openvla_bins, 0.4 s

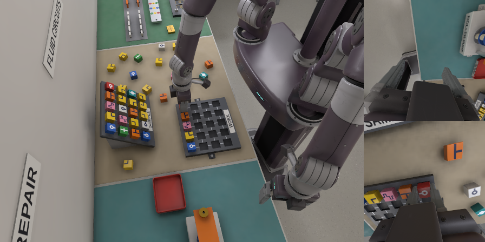R 4 -63 1028, 3 54 84, -17 -83 54, 29. L 269 213 690, 2 53 85, -100 -7 7, 94. Base. Camera 868, -2 -54 -84

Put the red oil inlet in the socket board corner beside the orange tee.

128 131 134 128 128 128 0 128 128 128 128 128 128 255 128 128 128
